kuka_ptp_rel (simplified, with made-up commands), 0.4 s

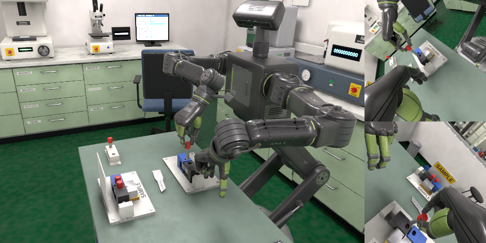R joints 98 -13 -88 88 -120 86 -95, 404 212 144, 1 0 -100, 95 30 1, 5, tips 15 34 124, 16 62 125, 7 45 63, -10 43 56, -22 42 51. L joints 97 77 -93 79 128 -94 -87, 406 431 128, -1 0 -100, 4 100 0, 77, tips 15 -1 124, 24 -92 126, 6 -93 125, -10 -40 66, -22 -39 59. Torso joints 335. Base. Camera 729 1055 611, -31 -86 -40, -94 33 2

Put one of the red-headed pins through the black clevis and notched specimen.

R: PTP_REL {A1 -0.67, A2 0.05, A3 -0.83, A4 1.60, A5 -0.74, A6 0.18, A7 1.68}
R: GRIP(0.0)
L: GRIP(76.7)
